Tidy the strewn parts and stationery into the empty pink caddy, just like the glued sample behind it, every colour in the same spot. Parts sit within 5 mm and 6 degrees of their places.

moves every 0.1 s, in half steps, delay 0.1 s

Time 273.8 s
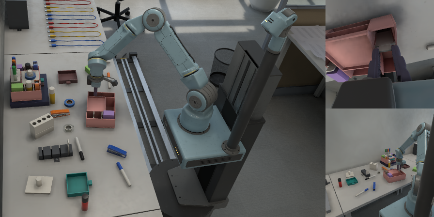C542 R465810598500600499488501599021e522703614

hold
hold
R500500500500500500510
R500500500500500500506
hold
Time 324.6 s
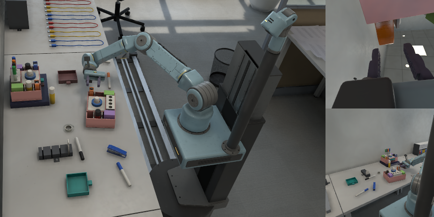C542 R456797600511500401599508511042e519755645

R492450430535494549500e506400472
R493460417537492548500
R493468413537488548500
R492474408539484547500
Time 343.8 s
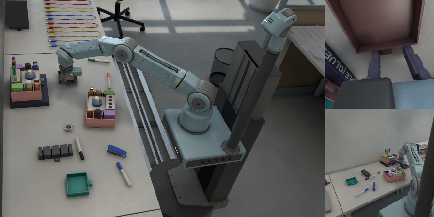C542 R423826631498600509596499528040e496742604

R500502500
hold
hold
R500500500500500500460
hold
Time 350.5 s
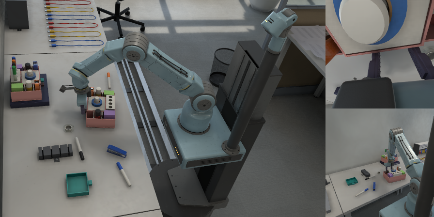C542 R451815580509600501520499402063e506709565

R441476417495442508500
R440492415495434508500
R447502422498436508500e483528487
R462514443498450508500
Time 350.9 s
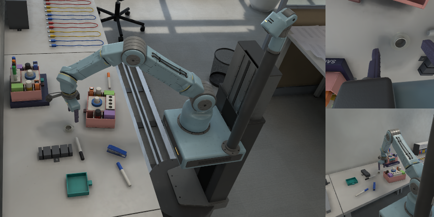C542 R438812562503600501562499422071e504713560

R477518467499466506500
R492514486499484503500
hold
R500500500
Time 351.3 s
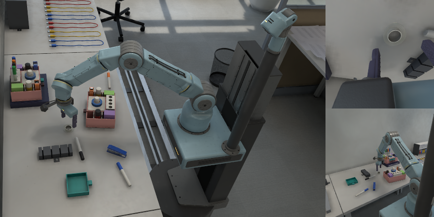C542 R435815557500600501574500433071e502716560

hold
R500504500
R503524498
R506546494
R506556494
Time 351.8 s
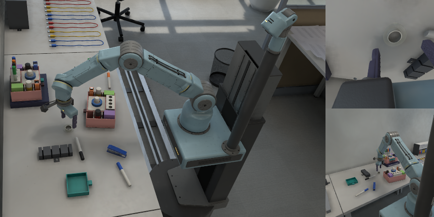C542 R436818557500600501574500432071e501719559

R504550495
R503534498
R503516498
R502506499
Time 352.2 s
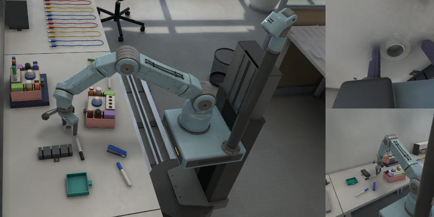C542 R436827556501600501574500432071e499723558

hold
hold
hold
R500500500500500500460
R500500500500500500460
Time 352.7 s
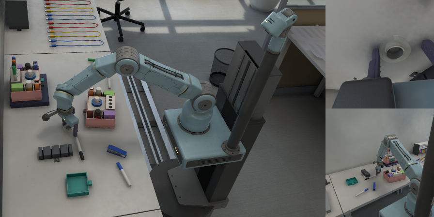C542 R437828556500600500574500432071e498723558

R500500500500500500460
R500500500500500500460
R500500500500500500460
R500500500500500500490
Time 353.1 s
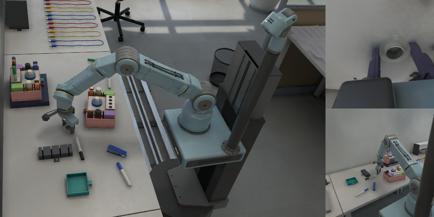C542 R437828556500600500574500432050e499723558

R500500500500500500490
R500500500500500500490
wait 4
R500486500
R501468502500498500500
R509444511500484500500
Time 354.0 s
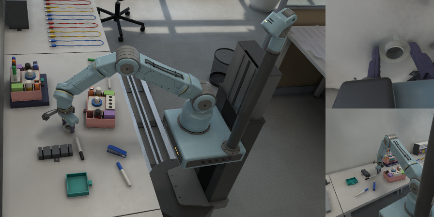C542 R437824556500600501574500433050e500721558

R522424524500468500500
R539412539499458498500
R551410551499450498500e554418556
R558418563500448500500e560420562
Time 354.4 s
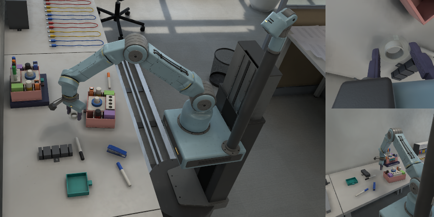C542 R444807564501600500591500458050e509705567

R565426570500446500500e564424561
R572446573502444499500e561436561
R571470572502448499500e554452556
R551498551499458498500e530476540
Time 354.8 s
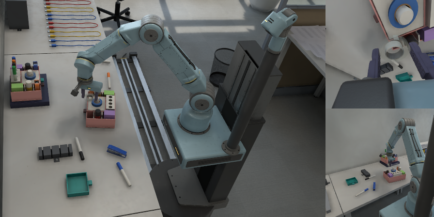C542 R459794579500600500600500498050e522691580

R527518528499470498500e508498524
R509520511e497504511
R505508504502496499500
hold
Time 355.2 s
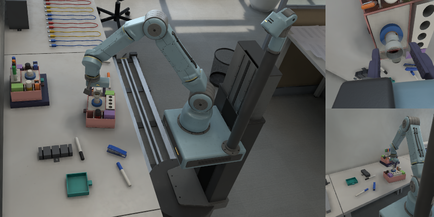C542 R463797583501600500599499511050e523691583

R500500500500500500500
R500502500
R499508498
R497520499
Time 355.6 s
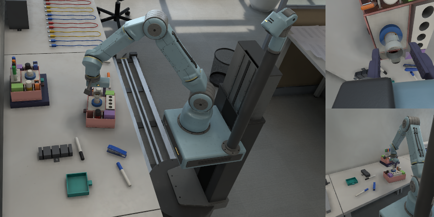C542 R463797583501600500599499512050e523691583

R498532501
R500540500
R502534499
R500520500
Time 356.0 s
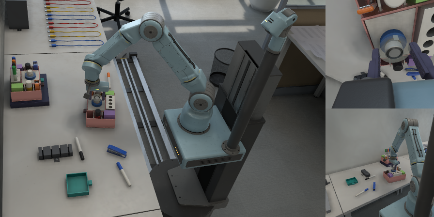C542 R463805583501600500599499511050e519694583

R500508500
hold
hold
R500502500500500500510
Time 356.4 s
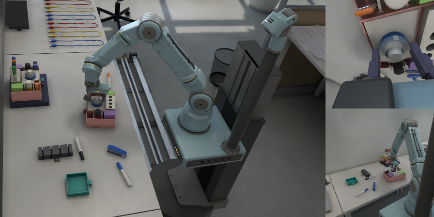C542 R463806583501600500599499512050e518695583

R500502500500500500507
hold
hold
hold
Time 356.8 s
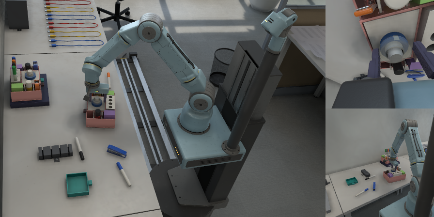C542 R463806583501600500599499512057e518695583

hold
R497480499
R495464496500498500500
R499462472499482503500
R507472444499464503500
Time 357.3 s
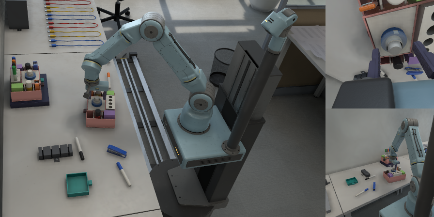C542 R462801580500600500599500517057e521692582

R514480413500454504500
R518490392499452506500
R520500384499452506500e506492461
R521504383500452504500e502498458
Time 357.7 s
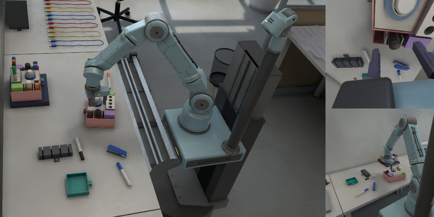C542 R466798559497600499586504550057e524689574

R520506389501454506500e500502455
R521508386501452506500
R522510385501452506500
R521512383503452505500
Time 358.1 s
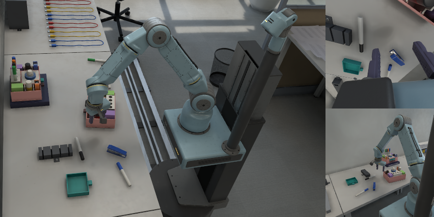C542 R470800534493600498563506578057e523690563

R520514384503452505500
R519514387503454505500
R520516389503454508500
R522518385504452507500e492526439
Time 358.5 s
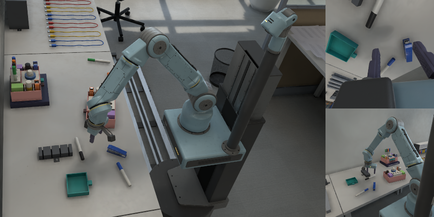C542 R474803509489599497531506595057e522694549

R520520389504454507500e489532441
R518524390504454507500
R520530393504452507500
R518534400506454506500
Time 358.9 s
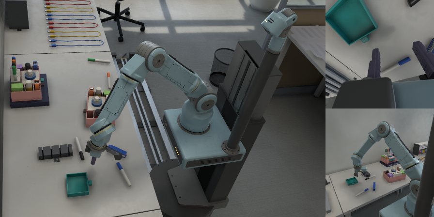C542 R479808484486599496494503600057e520702535

R509532431506464506500
R503526463503474505500
R501514487499486503500
hold
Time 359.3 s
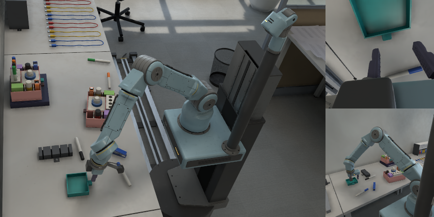C542 R480814474484599496474499597057e519708528

R499500503500500500500
hold
R498504501500500500483
R496524505
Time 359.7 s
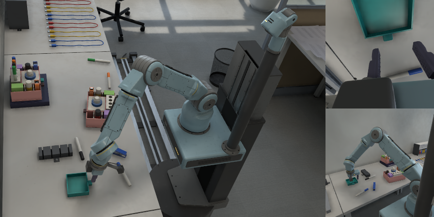C542 R480814474483599496473500596055e519708528

R491544508
R490552506
R493548504
R495534503
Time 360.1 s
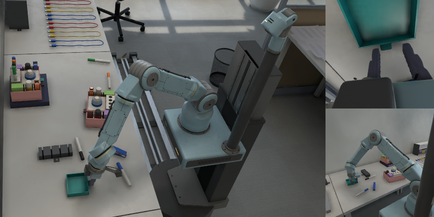C542 R478825475484599496473500596040e516714525

R497518502
hold
hold
hold
R501500502500500500460
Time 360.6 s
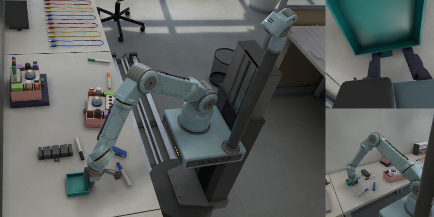C542 R478827476484599496473500596040e515716524

hold
hold
hold
hold
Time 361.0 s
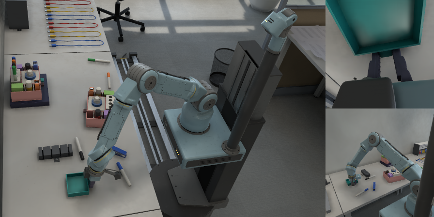C542 R478827476484599496473500596021e515716525

hold
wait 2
R500486500
R497472502500504500500
R481460507499522498500
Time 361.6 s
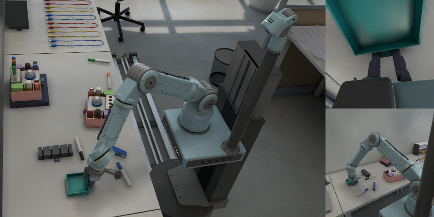C542 R478825476483599496474500596021e516714526

R462458512500542496500
R442458524499556494500e488500522
R428460536497562495500e481504526
R420466550497566495500e480508524
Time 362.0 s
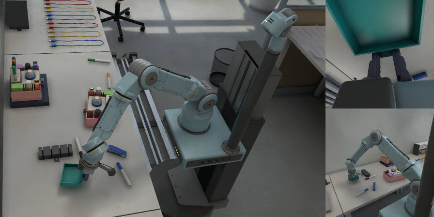C542 R468816480486599500507501600021e514713530

R423472555498564497500e480512522
R427476560498564497500
R429478563498564497500
R432482568498564497500
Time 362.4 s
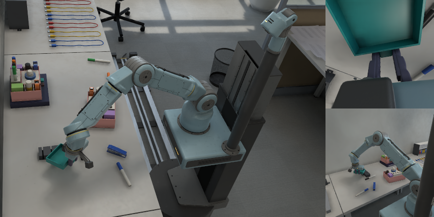C542 R451810493490599505554502584021e510716535

R436484571501564497500
R441488575501564497500
R446490576499564498500
R449492581499566498500
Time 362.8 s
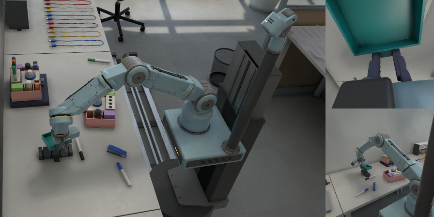C542 R439807506495600508585500553021e506719538

R453494583501566497500
R460496586502566499500
R466500589502566499500
R470502592503566498500e477522543
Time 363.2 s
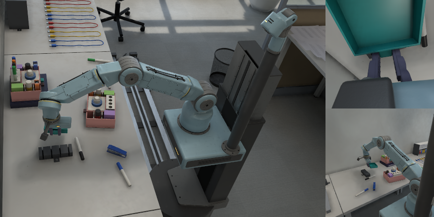C542 R428806527501600510600499499021e500725546

R474504591502566496500e481522545
R483506593501564497500
R487508593502564499500
R493512594503564498500
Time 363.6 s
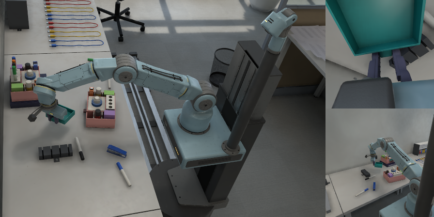C542 R424807548508599509587498451021e496729555

R502516593505564497500
R509520594505564497500
R516524594505566497500
R524530584502564496500
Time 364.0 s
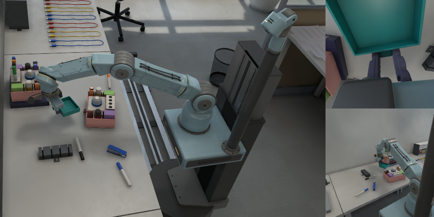C542 R425811568514599507553499415021e494731564

R529534574502562496500
R529530550505548497500
R522522524503530498500
R511510507502516499500
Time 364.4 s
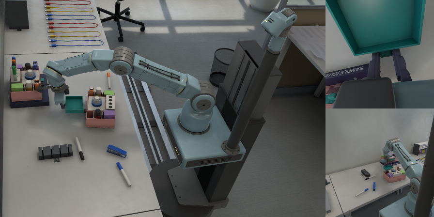C542 R430817581518598504517500401021e494731568

hold
hold
R500500500
hold
R504502500
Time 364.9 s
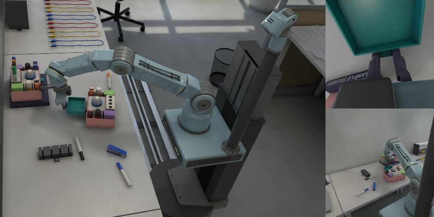C542 R432818582518598503510501401021e494731568

R509502499
R513502499499500498500
R516500499
R517500501
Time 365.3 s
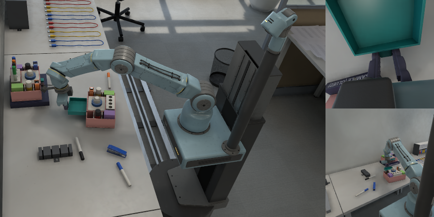C542 R434819582519598503510501401021e495729568

R520498502e508480505
R515500502
hold
R502500499
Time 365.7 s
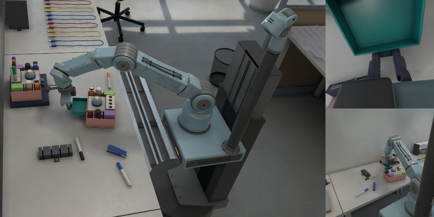C542 R437818583519598503510501401021e496725568

hold
hold
R531500504
R564500507
R575496507
